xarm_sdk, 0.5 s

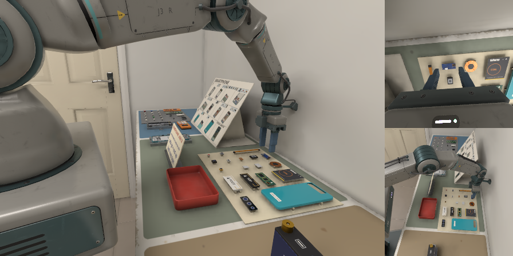R 725 110 52, 0 0 -100, -25 -97 0, 48. Base. Camera 148 -350 323, 48 83 -29, 87 -49 1
arm.set_servo_cartesian([724.6, 110.2, 52.1, 179.9, 0.1, -14.7])
arm.set_gripper_position(371)
base.move(0.0, 0.0, 0.0)

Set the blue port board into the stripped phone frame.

arm.set_servo_cartesian([727.2, 110.0, 31.7, 179.9, 0.0, -14.7])
base.move(-0.2, 0.0, 0.0)
